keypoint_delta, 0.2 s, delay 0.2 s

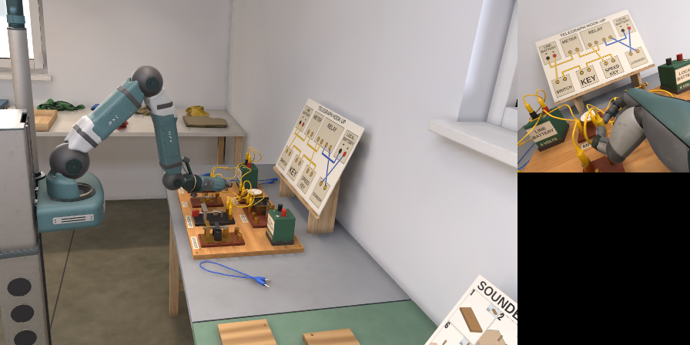R -93 652 1673, 28 45 85, 96 -8 -27, 2, tips 18 34 107, 18 57 108, 7 45 63. Base. Camera 755, 2 33 94, 100 -7 0

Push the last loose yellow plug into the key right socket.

R496514508501500499493500502t501520487i503483489m500499500 B500500500
